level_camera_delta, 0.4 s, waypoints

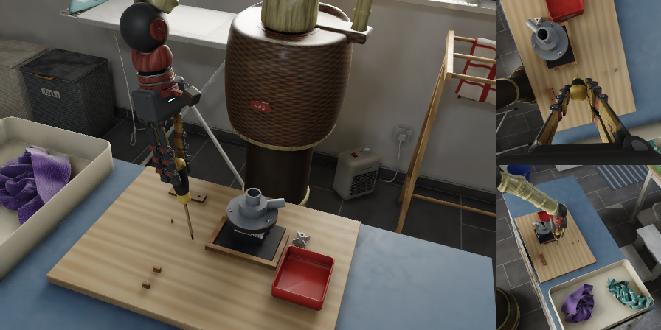R -116 560 750, 16 98 -10, -55 0 -83, 31. Camera 759, 2 59 81, 100 -4 0

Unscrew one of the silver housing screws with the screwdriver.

R557394513508546506469
